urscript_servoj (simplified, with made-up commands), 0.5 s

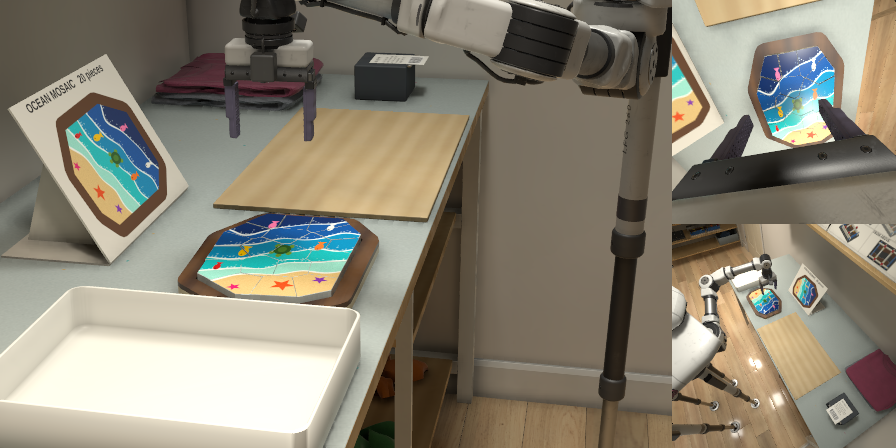R joints -55 105 79 92 75 100 71, 763 64 181, 1 0 -100, -94 34 -1, 92. Torso joints 550. Base. Camera 939 1526 626, -16 -91 -37, -98 18 -2
servoj([-0.9540, 1.8345, 1.3795, 1.5976, 1.3075, 1.7440, 1.2306])
rq_move(41)
set_torso([0.550])
set_base([0.000, 0.000, 0.0000])

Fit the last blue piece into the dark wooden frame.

servoj([-0.9671, 1.8766, 1.3331, 1.5962, 1.2528, 1.7866, 1.2214])
rq_move(1)
